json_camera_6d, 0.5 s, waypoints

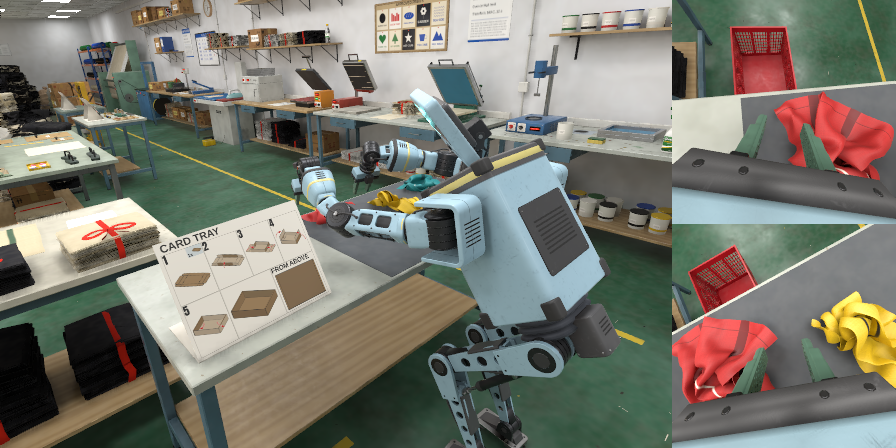R 109 -150 1773, -15 65 74, 91 -21 37, 49. L -133 -98 1689, -16 57 81, 93 -18 31, 47. Base. Camera 1474, -5 -92 -40
{"right": {"position": [0.109, -0.150, 1.773], "rotation": [-0.395, -0.730, 0.558, 0.906, -0.208, 0.369], "gripper": 0.049}, "left": {"position": [-0.133, -0.098, 1.689], "rotation": [-0.325, -0.803, 0.500, 0.933, -0.184, 0.311], "gripper": 0.047}, "base": [0.000, 0.000, 0.000]}

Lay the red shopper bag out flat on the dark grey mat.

{"right": {"position": [0.081, -0.128, 1.801], "rotation": [-0.349, -0.780, 0.519, 0.924, -0.194, 0.329], "gripper": 0.049}, "left": {"position": [-0.159, -0.079, 1.737], "rotation": [-0.360, -0.844, 0.397, 0.904, -0.210, 0.373], "gripper": 0.050}, "base": [0.000, 0.000, 0.000]}
